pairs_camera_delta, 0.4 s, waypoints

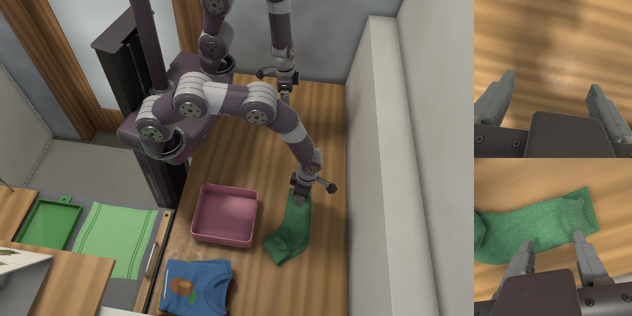R 223 133 1205, 1 57 82, 36 -77 53, 51. L 191 -226 1299, 19 58 79, -18 81 -56, 92. Base. Camera 1957, -1 -56 -83

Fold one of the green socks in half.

R: position x=+8 y=-29 z=+22 rotation rx=+0.5 ry=-3.1 rz=-5.0 | L: position x=+0 y=+0 z=+0 | base forward=+0 left=+0 turn_left=+0.0
